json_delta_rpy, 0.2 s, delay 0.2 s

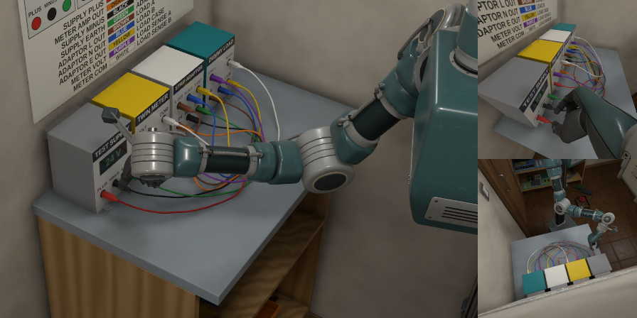R 602 -158 104, 55 -4 -84, -28 -95 -14, 6, tips 10 34 122, 15 64 126, 7 46 65, -10 42 58, -22 41 52. Base. Camera 217 921 1104, 12 -76 -63, -98 -20 6

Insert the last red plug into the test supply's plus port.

{"arm": {"position": {"x": -25.7, "y": 5.3, "z": 6.7}, "rotation": {"roll": 1.8, "pitch": -0.8, "yaw": 12.8}, "grip": 0.26, "middle": {"middle_x": -1.0, "middle_y": -0.3, "middle_z": 1.9}, "little": {"little_x": -0.8, "little_y": 0.8, "little_z": 2.9}}, "base": {"forward": -0.3, "left": -0.1, "turn_left": 0.0}}
